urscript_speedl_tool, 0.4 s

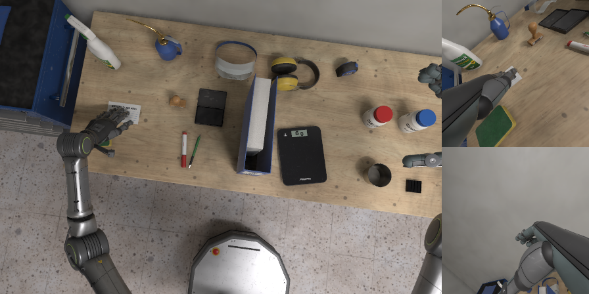R 308 437 98, -94 22 26, 24 -11 96, 114, tips 18 -13 147, 25 124 148, 5 125 149, -15 125 145, -33 123 122. L -380 1135 154, -2 96 -28, -22 -28 -93, 35, tips 66 -123 88, 32 -171 115, 5 -182 121, -21 -172 116, -47 -145 104. Camera 1170, 1 99 12, 100 -1 0

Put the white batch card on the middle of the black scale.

speedl(in_tool([0.001, -0.002, -0.001, 0.00, 0.00, 0.00]), a=5) # right
rq_move(0) # right
set_thumb([0.000, 0.000, 0.000]) # right
set_index([0.000, 0.000, 0.000]) # right
set_middle([0.000, 0.000, 0.000]) # right
set_ring([0.000, 0.000, 0.000]) # right
set_little([0.000, 0.000, 0.000]) # right
speedl(in_tool([0.078, 0.011, 0.033, 0.00, 0.00, 0.00]), a=5) # left
rq_move(177) # left
set_thumb([0.000, 0.000, 0.000]) # left
set_index([0.000, 0.000, 0.000]) # left
set_middle([0.000, 0.000, 0.000]) # left
set_ring([0.000, 0.000, 0.000]) # left
set_little([0.000, 0.000, 0.000]) # left
